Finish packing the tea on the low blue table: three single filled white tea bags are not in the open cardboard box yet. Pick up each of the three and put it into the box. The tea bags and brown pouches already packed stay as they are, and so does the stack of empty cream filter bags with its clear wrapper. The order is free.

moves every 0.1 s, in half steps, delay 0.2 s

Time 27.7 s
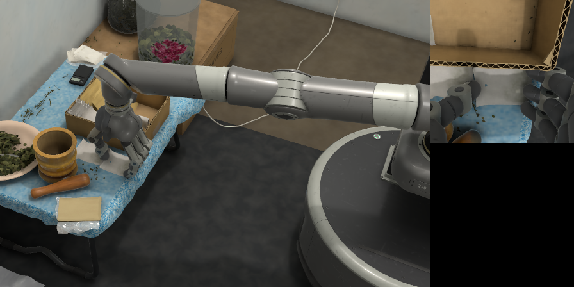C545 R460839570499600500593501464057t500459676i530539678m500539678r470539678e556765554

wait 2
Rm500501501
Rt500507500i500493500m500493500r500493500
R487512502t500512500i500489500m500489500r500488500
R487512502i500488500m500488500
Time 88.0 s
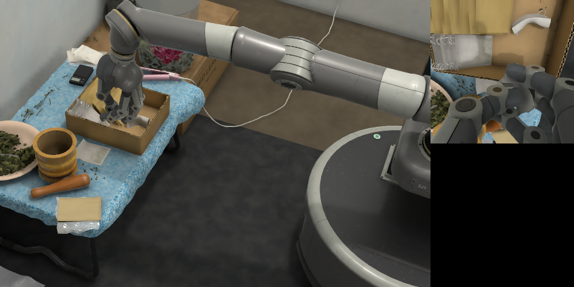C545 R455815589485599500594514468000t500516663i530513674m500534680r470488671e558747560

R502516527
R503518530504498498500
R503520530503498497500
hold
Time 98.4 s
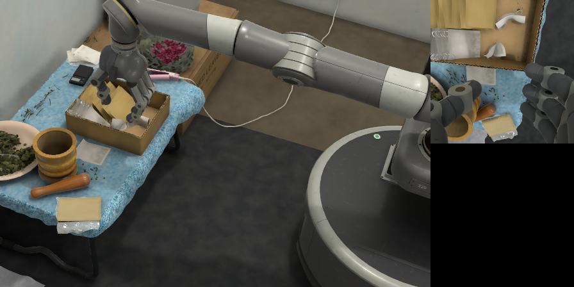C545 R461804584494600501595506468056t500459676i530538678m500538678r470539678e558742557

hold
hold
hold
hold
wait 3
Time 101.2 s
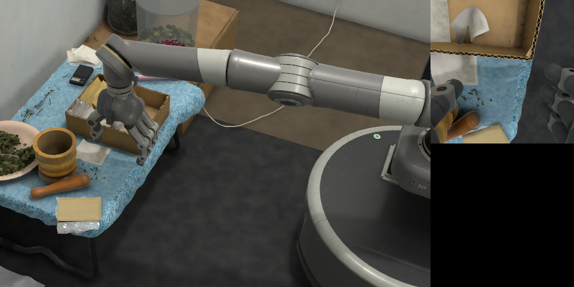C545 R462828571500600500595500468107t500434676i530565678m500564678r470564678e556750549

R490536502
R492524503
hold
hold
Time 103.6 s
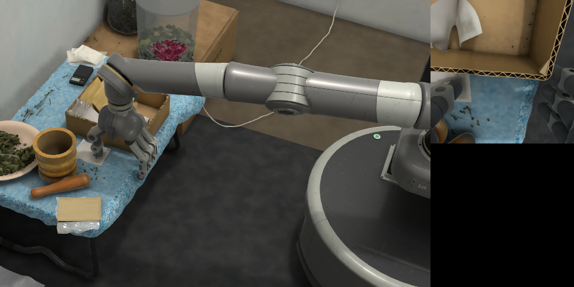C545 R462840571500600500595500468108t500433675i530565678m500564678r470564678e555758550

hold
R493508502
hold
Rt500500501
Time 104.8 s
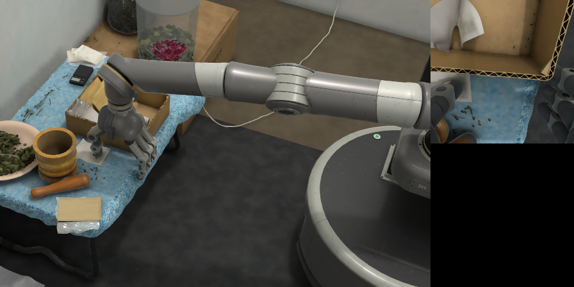C545 R461840571499600500595501468108t500433676i530565678m500564678r470564678e555757550

hold
R504508498
R515506495
R524506492498500496500t500501500
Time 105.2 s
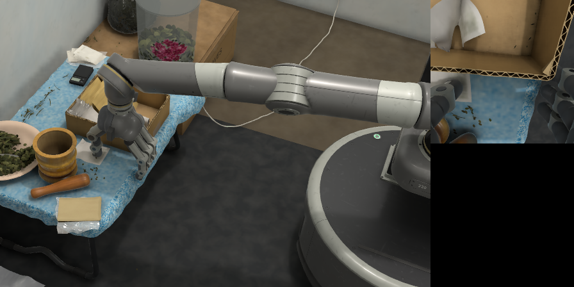C545 R461840571498600500595502468108t500433676i530565678m500564678r470564678e555757550

R529506492
R536506490
R540506486t500503500
R543506486t500504500
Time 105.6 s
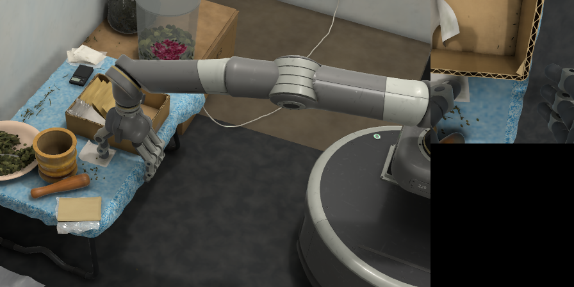C545 R467840570499600500595501468110t500431676i530565678m500564678r470564678e556746542

R542506487t500504500
R536504487t500504500
R529504489t500504500
R521506492
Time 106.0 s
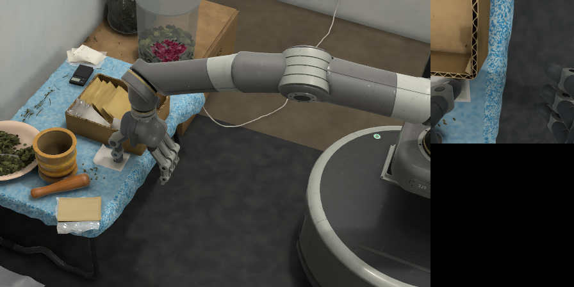C545 R476840567499600500595501468109t500432676i530565678m500564678r470564678e559733534

R513504495t500503500
R507500498
R501492501
R496482502t500501501
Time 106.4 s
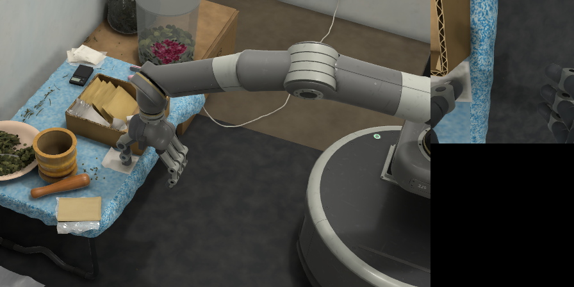C545 R481840565499600500595500468107t500434675i530565678m500564678r470564678e561728531

R493476502t500499501
R496486502t500498500
Rt500498500
R499502501
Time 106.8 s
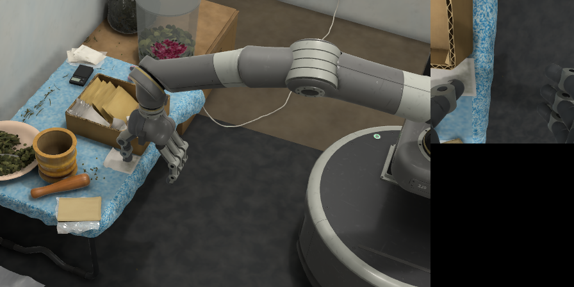C545 R481835565500600500595500468106t500435676i530565678m500564678r470564678e561726531

hold
hold
hold
R493490502t500508500i500493500m500492500r500492500
R486476503t500512500i500489500m500489500r500488500
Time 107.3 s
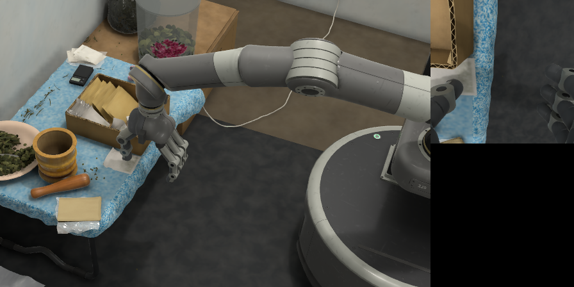C545 R481835565500600500595500468107t500434676i530565678m500564678r470564678e561726531

R475466509i500489500m500488500r500488500
R465466514t500508500i500489500m500488500r500488500
R455474516i500488500m500488500r500488500
R448484515t500504500i500489500m500495500r500495500
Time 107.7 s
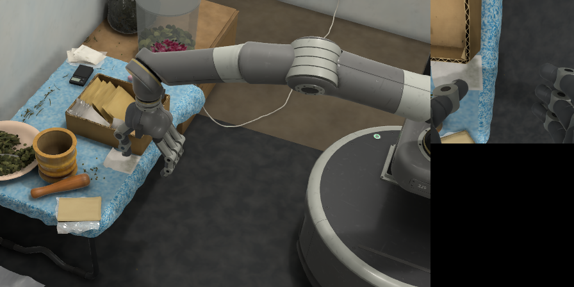C545 R478830566500600500595500468089t500442676i530556678m500555678r470555678e561726532

R446488518t500506500i500495500m500495500r500495500
R444488519t500505500i500500499m500499500r500499500
R451492518t500507499i500497499m500495499r500495499
R462496511t500503500i500498500m500498500r500498500
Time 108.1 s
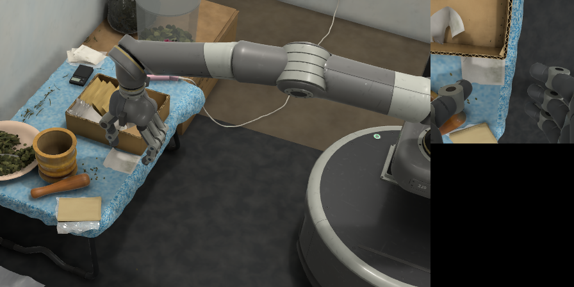C545 R468824569501600500595499468076t500447676i530544678m500546678r470546678e558736540

R476500505t500505500m500498500r500498500
Rt500510499i500495500m500495500r500495500
Rt500503500i500499500m500499500r500499500
Rr500501500
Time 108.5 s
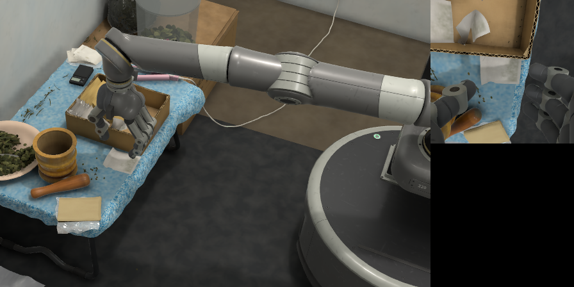C545 R462823572501600500595499468067t500452676i530543678m500543678r470543678e556751551

R490500502t500500501i500500501m500500501r500500501
R489484500t500504500i500498500m500498500r500498500
R486476501500504500500t500502500i500498500m500498500r500498500
R483504498500508500500t500506499i500497499m500497499r500497499
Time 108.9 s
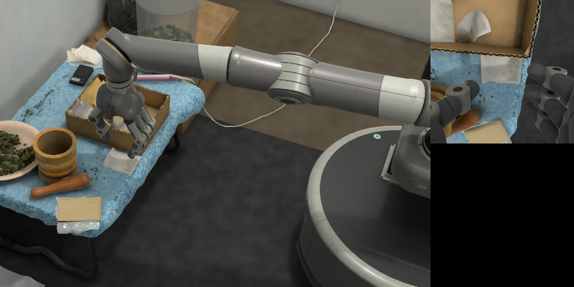C545 R461823571500600500595500468062t500456676i530541678m500541678r470542678e556750551

R484544496500510500500t500499500i500499500m500499500r500499500
R484570496t500499500m500501500
R486576498i500501500m500501500
R486572503
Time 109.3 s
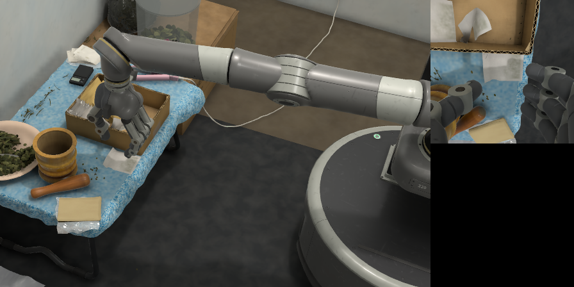C545 R460824571500600500593500463055t500460675i530539678m500539678r470539678e556754553

R487554502
R487536502
R487524502e500486492
hold
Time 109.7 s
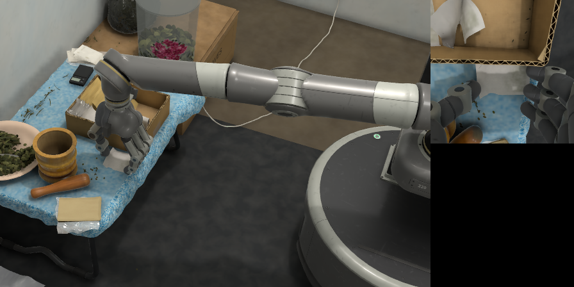C545 R460837570500600500593500463058t500458676i530540678m500540678r470539678e556763554

hold
Rr500501500
hold
Rt500504500i500496500m500496500r500496500
Rt500512500i500489500m500488500r500488500
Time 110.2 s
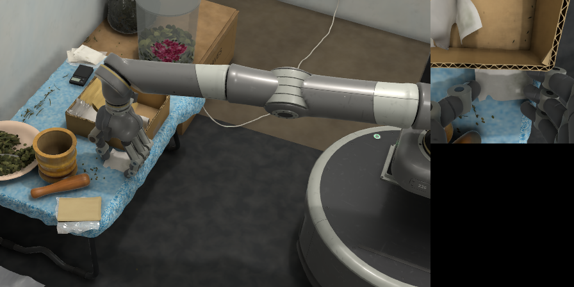C545 R460839570499600500593500463058t500458676i530540678m500540678r470539678e556764554

R490508502
Rt500512500i500489500m500488500r500488500
Rt500512500i500489500m500488500r500488500
Rt500512500i500489500m500488500r500488500
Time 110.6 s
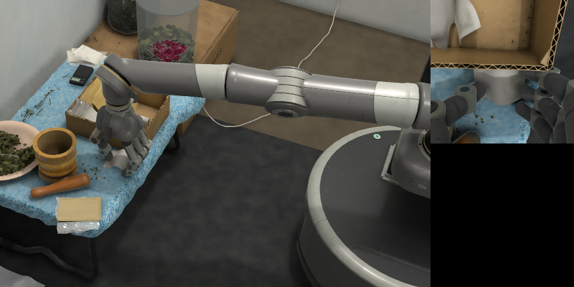C545 R461839570500600500593500463040t500467676i530531678m500530678r470529678e556763554

Rt500512500i500489500m500488500r500488500
R490508502t500510500i500490500m500495500r500495500
Rt500506500i500495500m500495500r500496500
Rt500502500i500499500m500499500r500499500
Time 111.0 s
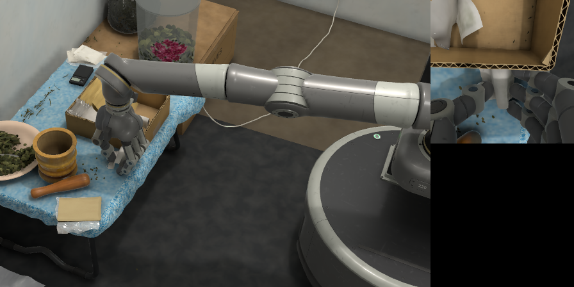C545 R460839570499600500593501463017t500478676i530519678m500518678r470516678e556763553

Rt500511496i500496498m500493498r500493498
Rt500520491i500490496m500488496r500489496
Rt500522490i500489496m500487496r500488496
R489504503t500515493m500491497
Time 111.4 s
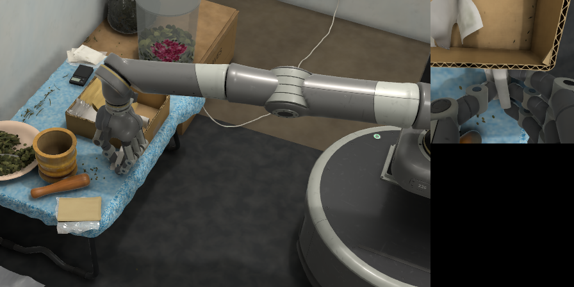C545 R460839570499600500593501463008t500484675i530515677m500515678r470512677e556762553

Rt500510495i500496499r500497499
R486502503t500509496r500499500
R486500503t500508497i500498500
R487494502r500501501
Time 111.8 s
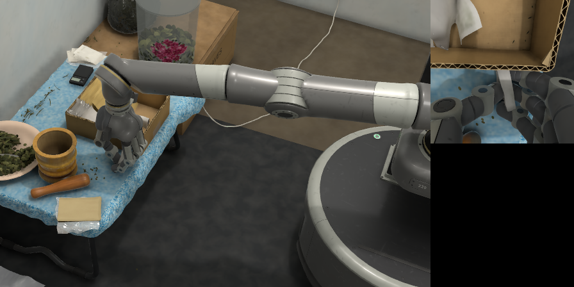C545 R460840570500600500593500463000t500491672i530508675m500514677r470503674e556764554

R487482502m500491498e496454480
R487464502e495440476
R487440502i500497499r500499500e498442482
R486412501t500509496i500494498m500487495
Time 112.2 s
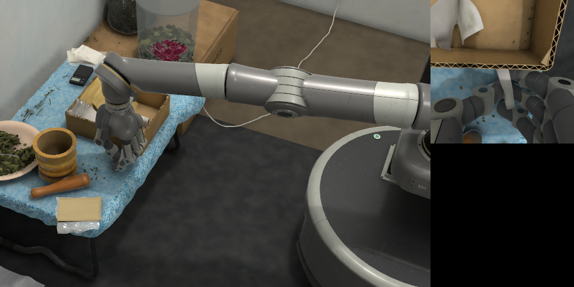C545 R460838570500600500593500463001t500491673i530509677m500515679r470504675e556763554

R486390498t500510496m500483493r500498500
R487402499501500501500i500489496
R494456503
R493478502m500489496r500499500
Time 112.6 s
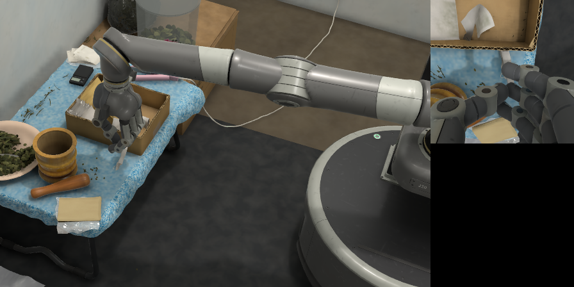C545 R459820570498600500593502463000t500496671i530506676m500513679r470502675e556755554

R492496503i500499500r500499500
Ri500499500r500499500
Rr500499500
R490504502t500502500i500501501m500490497r500501501
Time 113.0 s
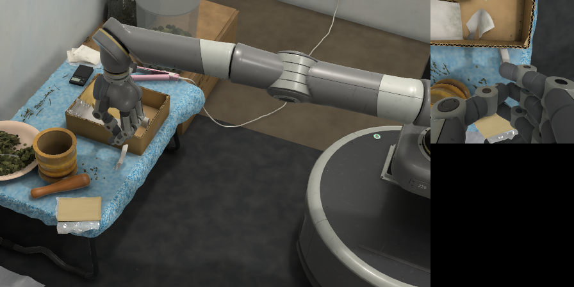C545 R460815570499600500593501462000t500497671i530504675m500513679r470501675e556752554

Rt500496502i500504502m500494498r500504502
Rt500493503i500505502m500495498r500505502
Rt500494502i500503501
Rr500502501
R487504502t500498501
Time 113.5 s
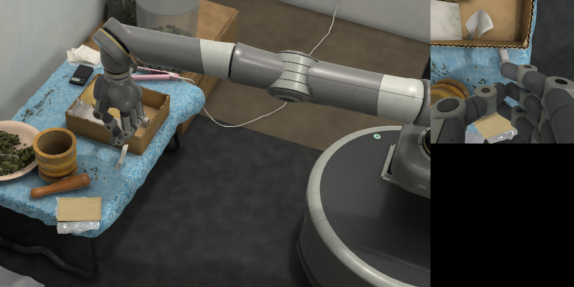C545 R460815570499600500593501462000t500494673i530506677m500513680r470504677e556752554

Rt500500501
Rt500506498i500497499m500494498r500497499
Rt500511496i500495498m500491497r500494498
Rt500508496i500496498m500493497r500496498
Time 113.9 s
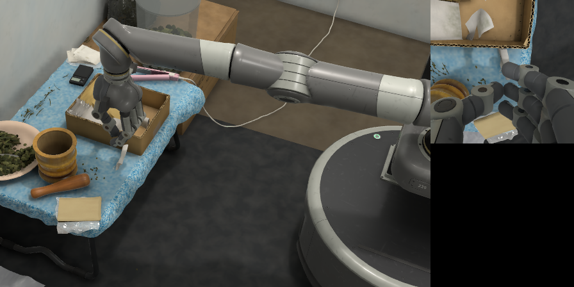C545 R460815570499600500593501463000t500490674i530508677m500511678r470506677e556752554

R489508500t500504498i500500499m500495498r500499500
R494528500500500497500t500494500i500509501m500502499r500509501
R499554499t500481502i500520503m500513500r500519502
R497576497500498497500t500477502i500521502m500512499r500521501
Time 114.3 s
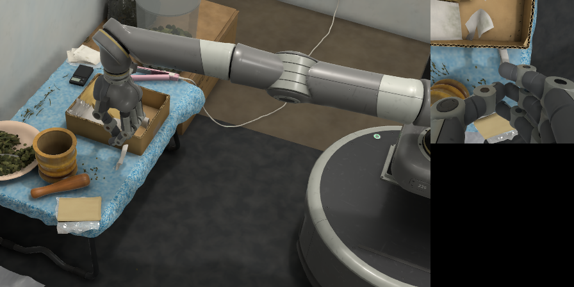C545 R460816570499600500593501462000t500493673i530504675m500511679r470501676e556752554

R496584499t500479501i500518501m500517500r500520501
R493580502t500487501r500514501
R492560500
R492542503m500503500
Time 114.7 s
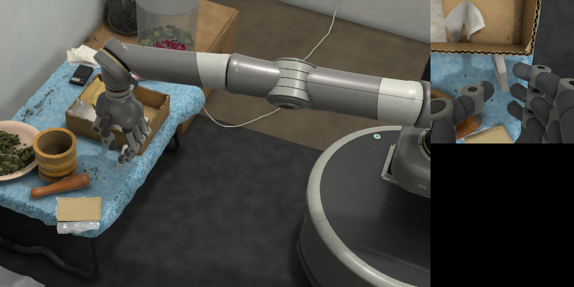C545 R461830570501600500593499463026t500474675i530524678m500523678r470522677e556755550

R490524502t500499500m500501500
R490512502m500499500
hold
hold
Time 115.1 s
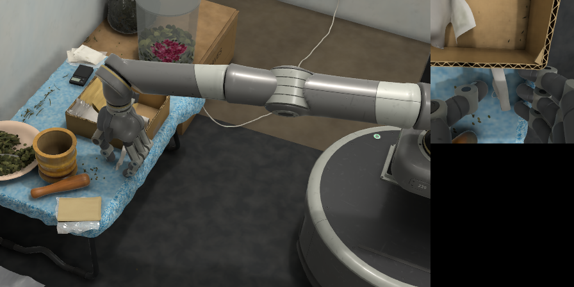C545 R462839570501600500593499463039t500468676i530529678m500530678r470529678e555760550

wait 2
Rt500500501
Rt500504500i500496500m500495500r500495500
R493506502
R494506500t500505500m500495500r500495500
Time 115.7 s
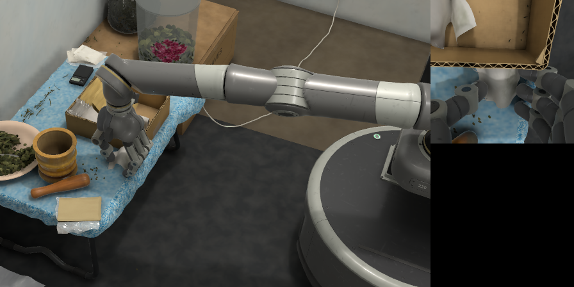C545 R461839570500600500593500463038t500468676i530529678m500529678r470530678e555760550

Rt500505500i500496500m500495500r500495500
Rt500505500i500496500m500495500r500495500
Rt500505500i500496500m500495500r500495500
Rt500505500i500496500m500495500r500495500
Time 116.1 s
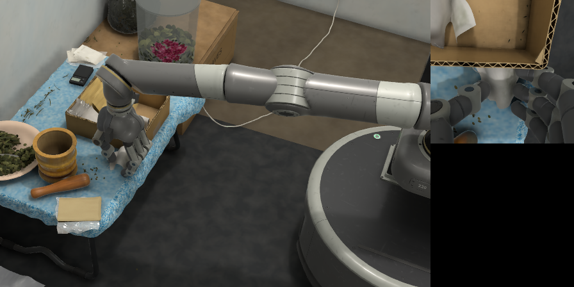C545 R461839569500600500593500463028t500472676i530525678m500523678r470524678e555758550

Rt500505500i500496500m500495500r500495500
Rt500505500i500496500m500495500r500495500
Rt500505500i500496500m500495500r500495500
Rt500505500i500496501m500495500r500495500
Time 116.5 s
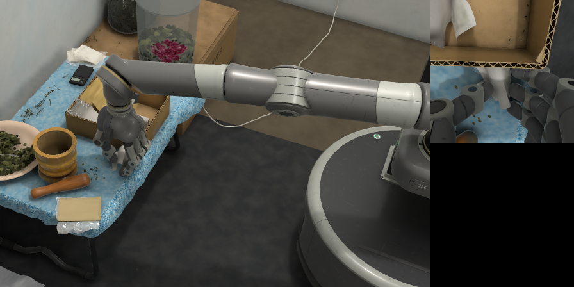C545 R461839569500600500593500463018t500476676i530520678m500518678r470518678e555758549

Rt500505500i500496501m500495500r500495500
Rt500506500i500495500m500494500r500495500
Rt500506500i500494500m500494500r500495500
Rt500506500i500494500m500494500r500494500
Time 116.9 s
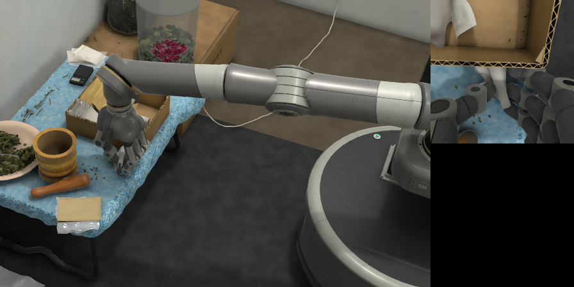C545 R461839569500600500593500463009t500480676i530516679m500513678r470513678e555758549

R496506502t500506500i500494500m500494500r500494500
Rt500507499i500494499m500493499r500494499
R494502503t500507499i500494500r500495500
R494500503t500504498i500497499m500496498r500499499
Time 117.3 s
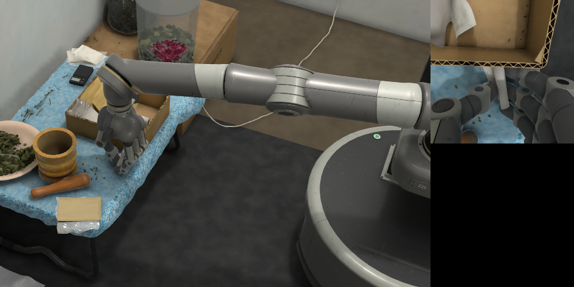C545 R462839569500600500593500463000t500485677i530509679m500508679r470506678e555758549

R493494502t500515493i500494497m500489495r500494497
R493488502t500525487i500489494m500483492r500489494
R492486503t500531482i500486493m500479490r500486493
R493488502t500531483m500479491
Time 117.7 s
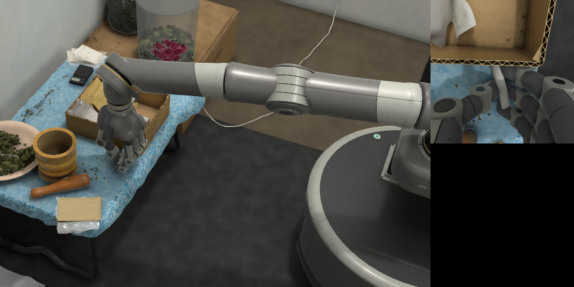C545 R462838569500600500593500463000t500486677i530504677m500509679r470501676e555757549

R493494502r500494498
Rr500498500
Ri500498499
hold
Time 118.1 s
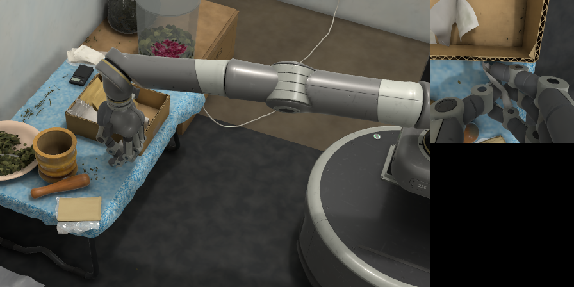C545 R462835569501600500593499463000t500488676i530494672m500510679r470489671e555755549

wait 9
R492486503
R490466502
R492446500
R492438503
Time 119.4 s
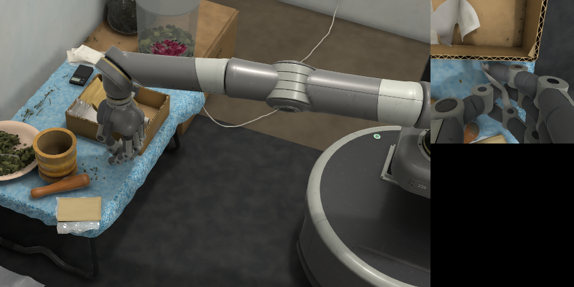C545 R462832570500600500593500463000t500488676i530493672m500510679r470489671e555755549

R491430513500500500500
R491436527500500503500
R486456550502500504500
R486480571502500507500
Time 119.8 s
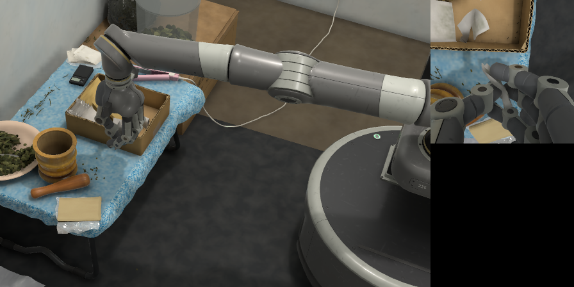C545 R461818571500600500593500463000t500488676i530493672m500510679r470489671e556749550

R486500585503498508500
R483502583503498511500
R482516581505498510500
R483528577503500508500
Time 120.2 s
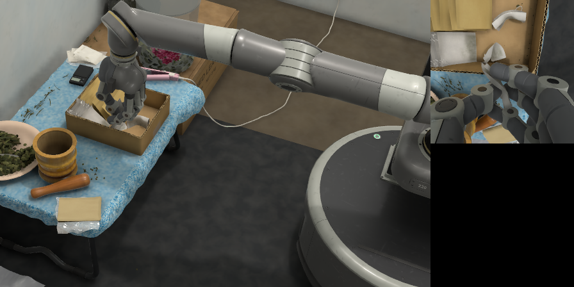C545 R460813586494600502593507464000t500488676i530493672m500510679r470489671e557746557

R485554552502500507500
R488572527
R489572506
R492566506
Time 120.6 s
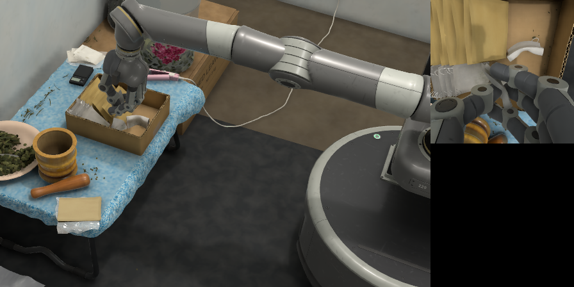C545 R459821599488599503593513465000t500488676i530493672m500510679r470489671e558750565

R492552503t500525485m500475489
R497554503
R500550500t500522488
hold
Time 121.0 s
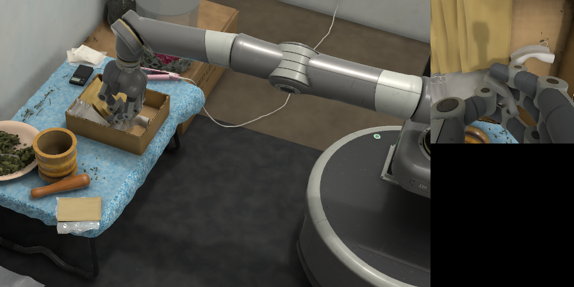C545 R457828600486599505593515466000t500494672i530493672m500514681r470488671e558755565

hold
hold
hold
Rm500473488
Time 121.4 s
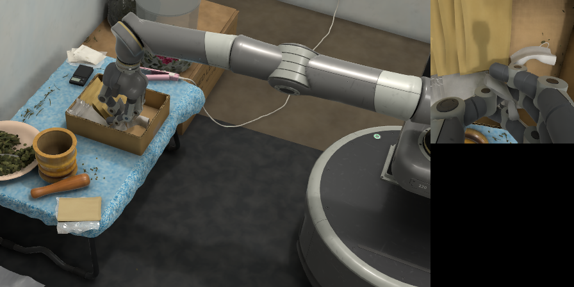C545 R458830600486599504593515466000t500496671i530492672m500514682r470487670e558755565

hold
hold
hold
hold
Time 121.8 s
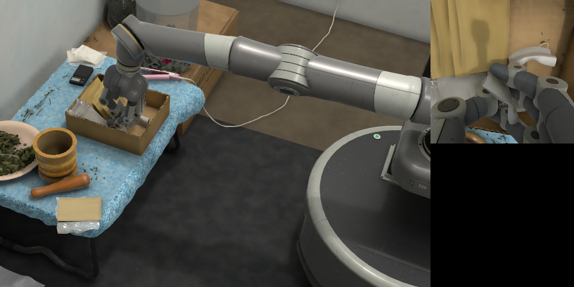C545 R458831600487599504593514465000t500498671i530492671m500515682r470487670e558756565

Rt500517491
hold
hold
hold
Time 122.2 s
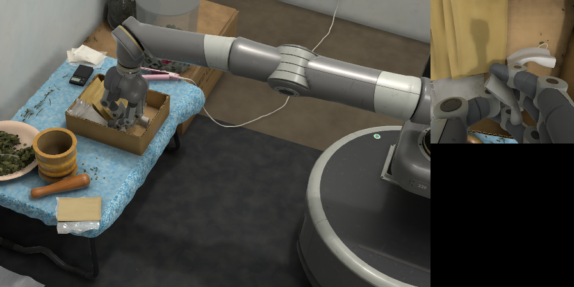C545 R458833600487599504593513465000t500501670i530492671m500515682r470487670e558756564

R492508500
hold
hold
hold
